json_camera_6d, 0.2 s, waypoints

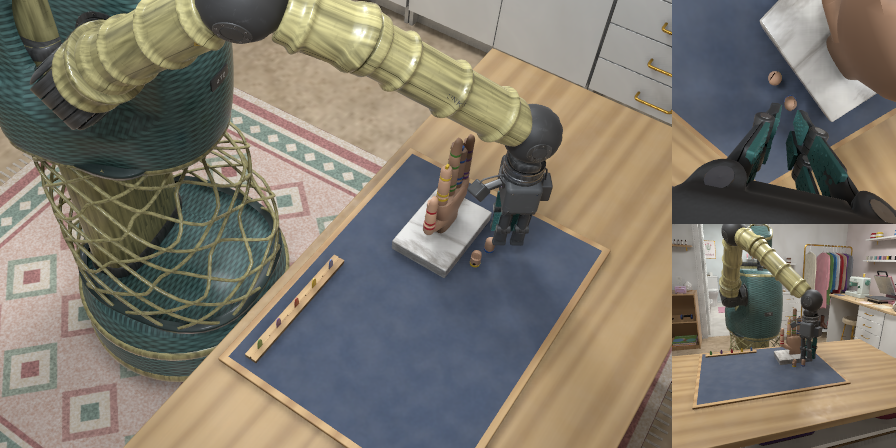R 292 10 1389, 1 62 78, 2 -78 62, 19. Camera 1168, 1 -62 -79
{"arm": {"position": [0.292, 0.010, 1.389], "rotation": [-1.000, -0.011, 0.018, 0.020, -0.783, 0.621], "gripper": 0.019}}

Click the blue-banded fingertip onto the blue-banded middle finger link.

{"arm": {"position": [0.288, 0.019, 1.400], "rotation": [-1.000, -0.005, 0.013, 0.012, -0.784, 0.621], "gripper": 0.019}}
